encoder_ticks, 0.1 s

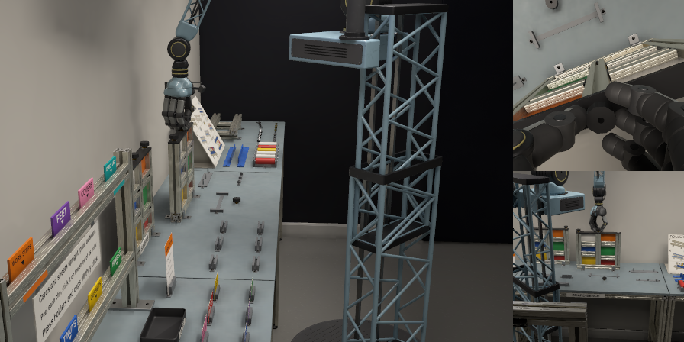R joints -17 59 14 99 -28 25 -60, 652 303 1107, 0 0 -100, -34 94 0, 25, tips 0 -23 175, 30 15 176, 0 26 179, -30 16 176. Torso joints 925. Base. Camera -1246 1716 1621, 70 -66 -28, -69 -73 1
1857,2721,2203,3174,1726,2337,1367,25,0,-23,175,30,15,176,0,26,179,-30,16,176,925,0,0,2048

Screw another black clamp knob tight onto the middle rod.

1808,2713,2142,3176,1833,2320,1572,10,0,-15,173,30,15,176,0,16,176,-30,15,176,925,0,0,2048
